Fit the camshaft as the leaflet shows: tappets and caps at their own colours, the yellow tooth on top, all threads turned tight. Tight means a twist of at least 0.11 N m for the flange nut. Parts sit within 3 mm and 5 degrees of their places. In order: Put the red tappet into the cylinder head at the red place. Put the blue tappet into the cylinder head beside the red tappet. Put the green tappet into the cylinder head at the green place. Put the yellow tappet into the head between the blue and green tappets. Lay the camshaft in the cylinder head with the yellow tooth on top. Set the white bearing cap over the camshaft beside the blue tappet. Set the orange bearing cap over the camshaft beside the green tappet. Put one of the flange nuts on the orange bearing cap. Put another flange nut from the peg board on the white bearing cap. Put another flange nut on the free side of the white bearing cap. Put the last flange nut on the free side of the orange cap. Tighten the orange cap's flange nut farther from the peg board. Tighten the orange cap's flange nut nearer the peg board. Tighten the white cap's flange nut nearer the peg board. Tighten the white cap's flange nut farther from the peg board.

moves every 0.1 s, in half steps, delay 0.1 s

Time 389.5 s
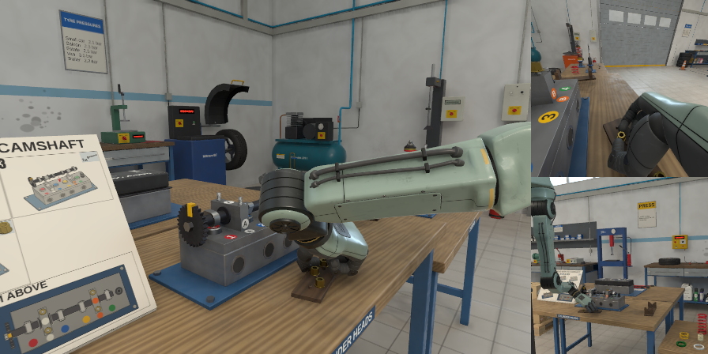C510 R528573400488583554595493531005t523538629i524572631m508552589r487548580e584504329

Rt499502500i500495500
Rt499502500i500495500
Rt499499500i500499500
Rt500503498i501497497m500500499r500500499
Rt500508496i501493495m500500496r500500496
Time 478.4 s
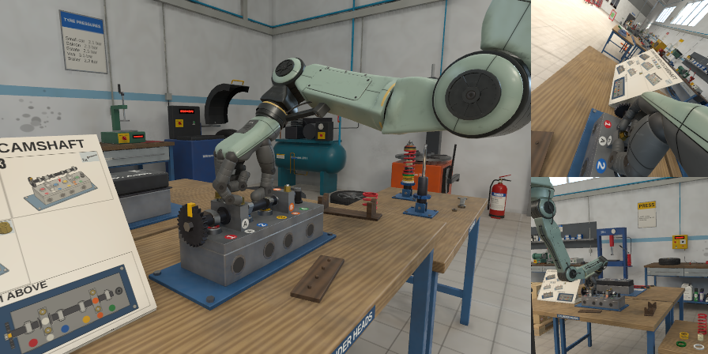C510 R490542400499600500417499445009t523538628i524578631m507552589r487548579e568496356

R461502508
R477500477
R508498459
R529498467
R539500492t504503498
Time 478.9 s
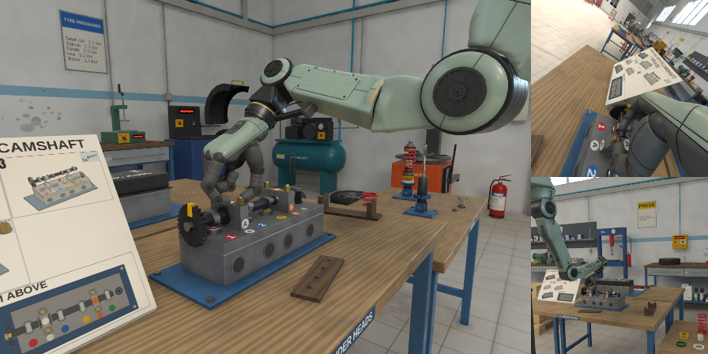C510 R488542397500600500416500445010t520535630i524576631m507552589r487548579e568497354

R522500521t503503498
R493502541t501501500
R472502532
R464502507t499500500
R470500487
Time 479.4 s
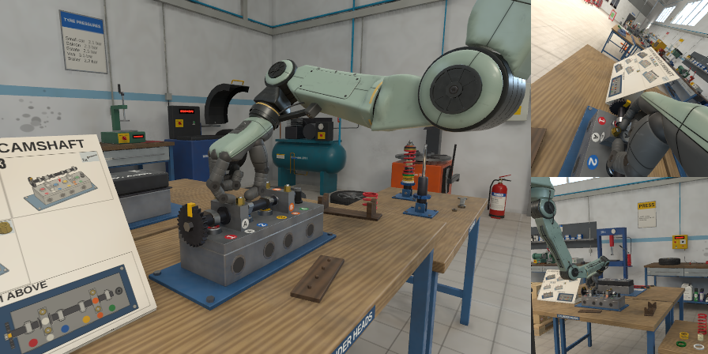C510 R486543402500600499416500445008t523538629i524576631m507552589r487548579e565495358

R486498488
hold
hold
hold
R513500480t501500500
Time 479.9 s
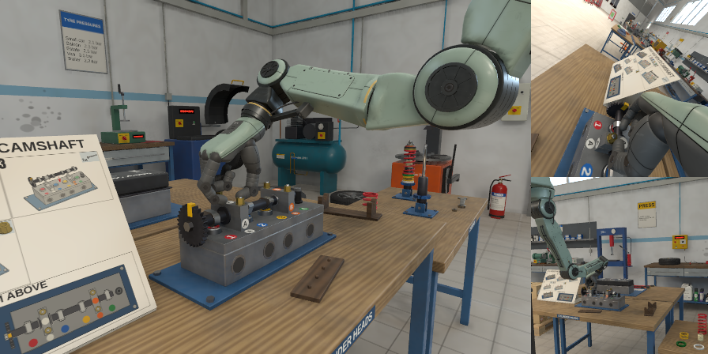C510 R484542400500600500416500445008t522537629i524576631m507552589r487548579e564494358

R526500464
R537502476
R536502504
R510500533
R480500542
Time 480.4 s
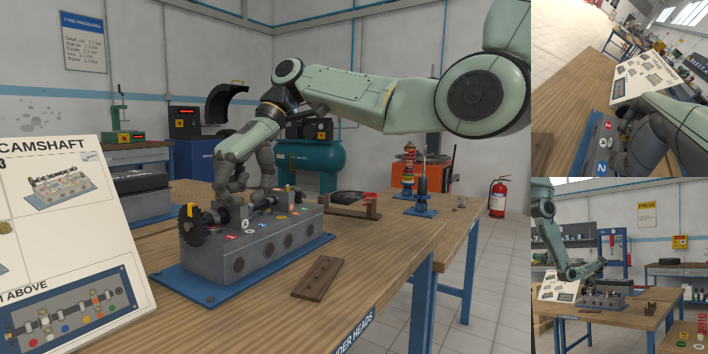C510 R491542399499600500417499445009t523537629i524577631m507552589r487548579e569497355

R463502524
R467502492
R491498466
R520498458
R534500477t502502499
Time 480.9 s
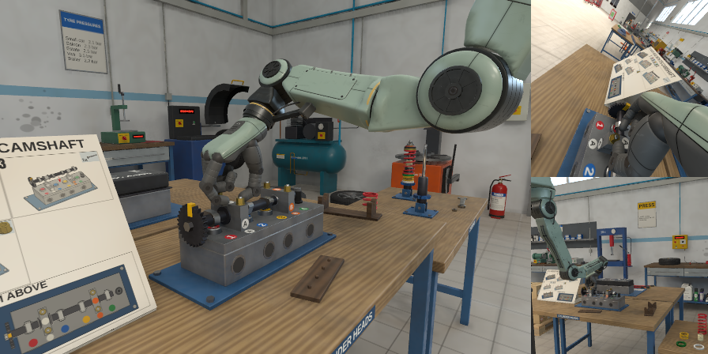C510 R487542397500600500416500445011t520534630i524576631m507552589r487548579e567496355

R532500506t503503498
R509502534
R483502541t500501500
R466500523
R467502492t499500500
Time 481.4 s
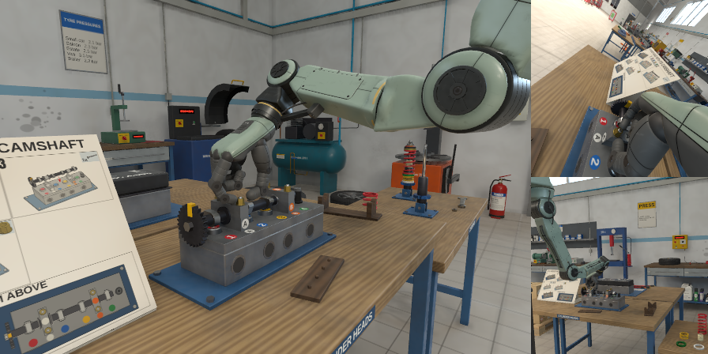C510 R487543402500600500416499445008t523537629i524576631m507552589r487548579e566495358

R489500466
R519498457
R530500472t503501500
R523502498t505503499
R500502526
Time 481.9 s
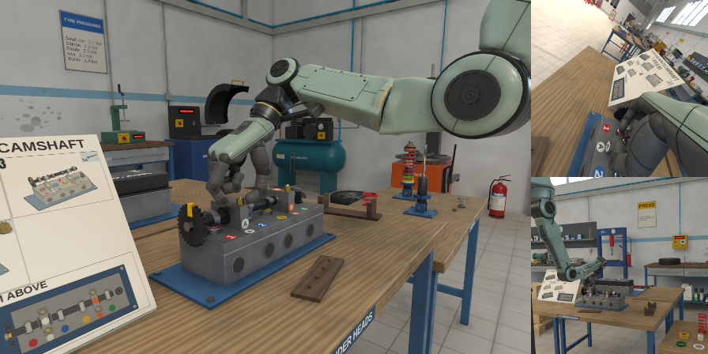C510 R490542396499600500416499445008t522537629i524576631m507552589r487548579e569497354

R479502539t500501500
R471500522t499500500
R477500495
R501498469
R522498459
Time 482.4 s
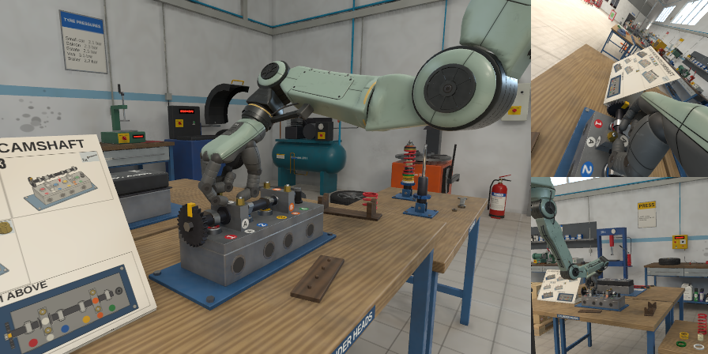C510 R485543399500600500416500445010t520535630i524576631m507552589r487548579e566495357

R529500474
R523500498t504504498
R500500526t502502499
R479502539
R471500522t500499500
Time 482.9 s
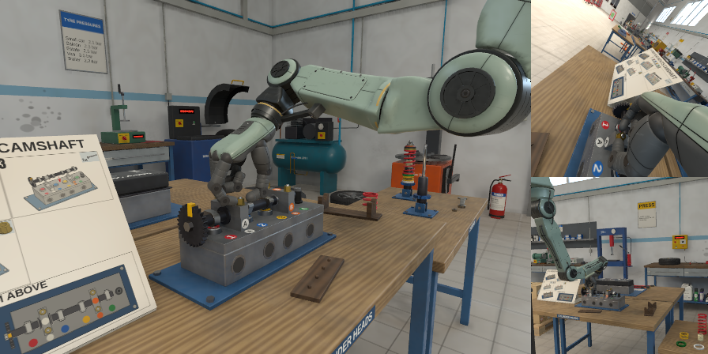C510 R488543401500600500416499445007t523538628i524576631m507552589r487548579e566495357

R477500495
R499500468
R522498459
R532500473t503501500
R525502495t505503499
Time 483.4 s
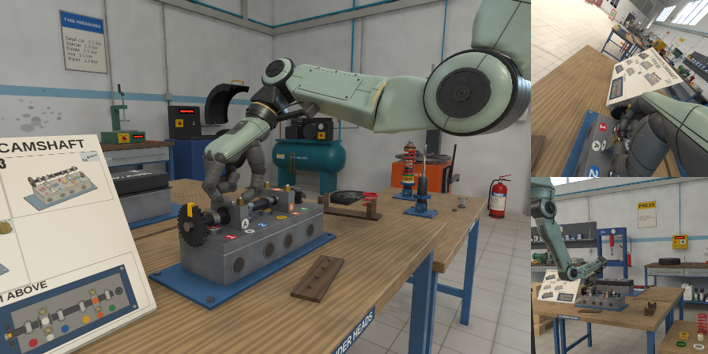C510 R489543396500600500416499445010t521536629i524576631m507552589r487548579e568497354

R501500524
R479502539t500501500
R470502523
R477500495
R499498468
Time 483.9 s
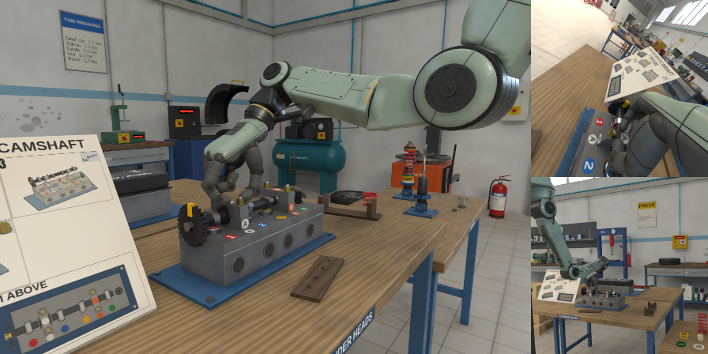C510 R485543401500600499416500445007t523538629i524576631m507552589r487548579e565494358

R522498459
R532500473
R525502495t506504498
R501500524
R479502539t500500499
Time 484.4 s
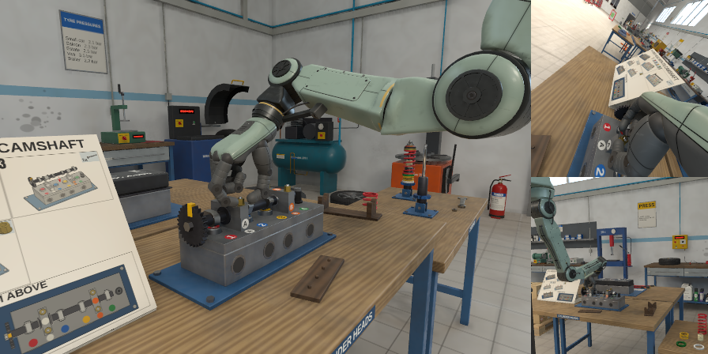C510 R489543398499600500416499445007t523538629i524576631m507552589r487548579e568496355

R470500523
R477500495t499499500
R501498469
R523498458
R532500473
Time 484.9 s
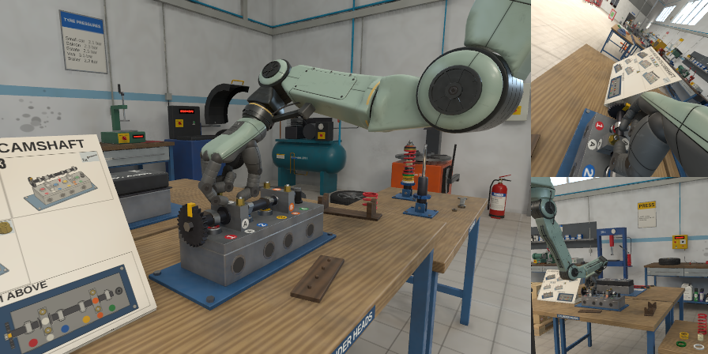C510 R486542398499600501416500445010t515535630i524576631m507552589r487548579e567496355

R528502494t508502499
R502500523t504502499
R479500536t501501500
R470500523
R476502496t499500500
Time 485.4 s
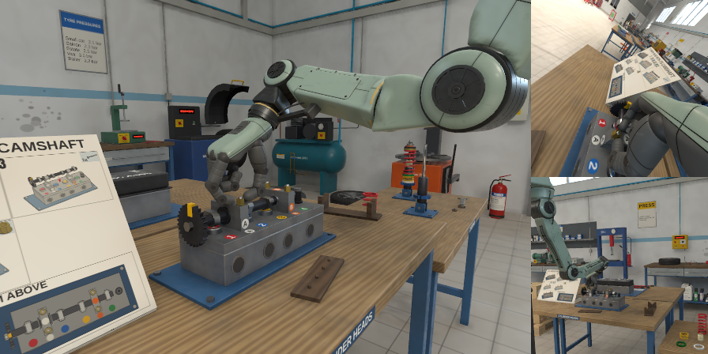C510 R486543401500600500416500445008t523537629i524576631m507552589r487548579e565495358

R501500469
R522498459
R528498473
R523500494t508503499
R505500511
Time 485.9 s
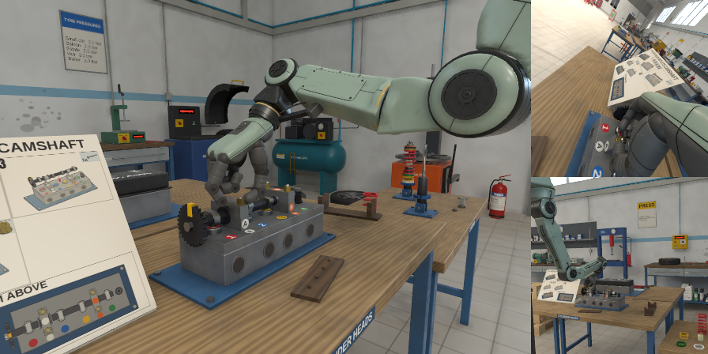C510 R489542397499600500416499445008t522537629i524576631m507552589r487548579e568497354

R495502516t501501500
R494502513t499500500
hold
hold
R501498498
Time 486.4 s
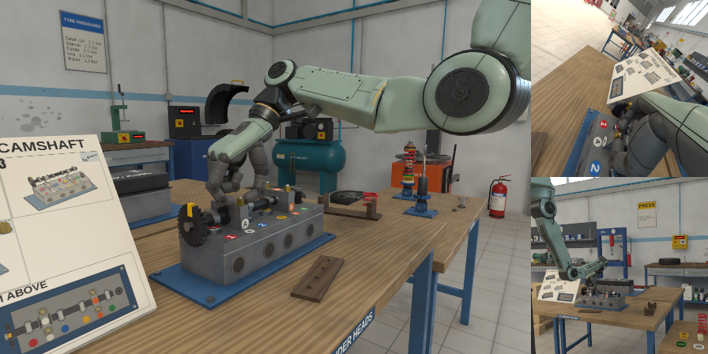C510 R488543399500600500416500445007t522538629i524576631m507552589r487548579e567496356

hold
hold
Rt500502500i501496500
R500500500500502500500t500504500i501495500
R500500500500504500500i501495500
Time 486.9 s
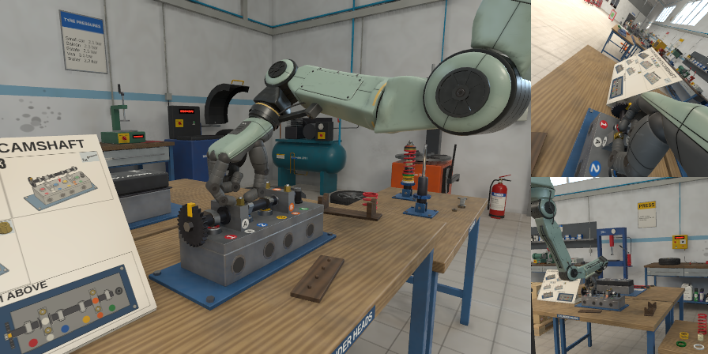C510 R488543399500600500416500446004t522539629i524573631m507552589r487548579e567496356

R501500498500504500500t500498500i500495500
R498500499500506500500t500499499i500499499
R500500500500508500500t501508496i501492496m500500498r500500498
R502500501500514500500t502517492i503485491m501500496r500500496
R502498501500524500500t503522489i504481488
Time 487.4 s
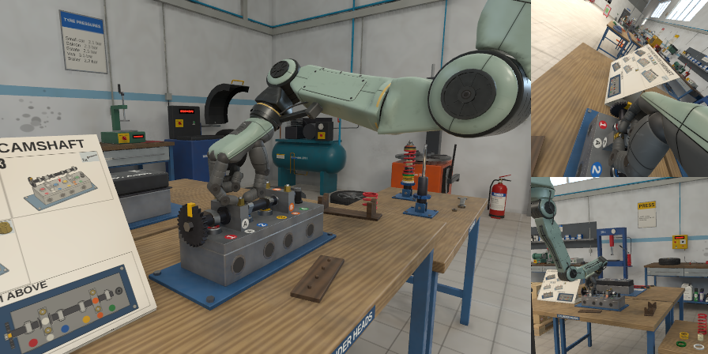C510 R488543399500600500412500453001t523541628i525569630m508552587r487548577e569497354

R500498500500546500500t502518491i503483490m500500496r500500496
R500498500500566500500t503519489i504481488m500500496r500500497
R503498499502572501500m500500496r500500497
R502498501502570501500t505522488i504479487m500500496r500501497
R502498501500568500500m500500496r500501497
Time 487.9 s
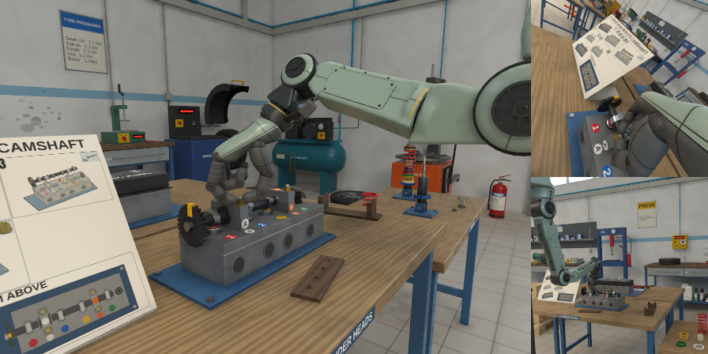C510 R488543399500600500400500509000t520542628i524569630m508553581r487549572e578502341

R502500501500564500500
R502500501501562498500m500501497r500501497
R502500501501560498500
R502500501500560500500
R502500501500548500500t509522487m500501499r499502499
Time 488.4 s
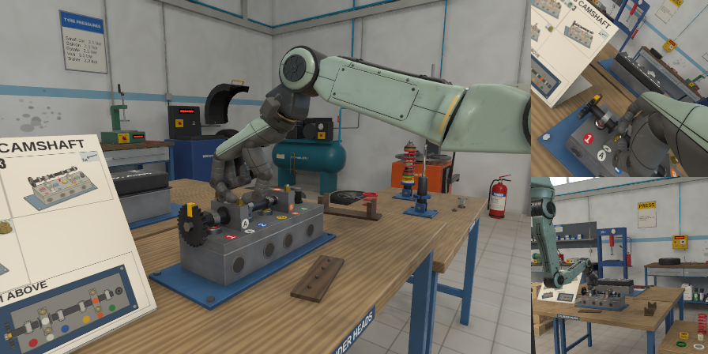C510 R489542399500600500422500562000t516542628i525569631m508554577r487550568e583503333

R503500502500524500500
hold
hold
R503502502501526498500
R503502502498552499500t512523487
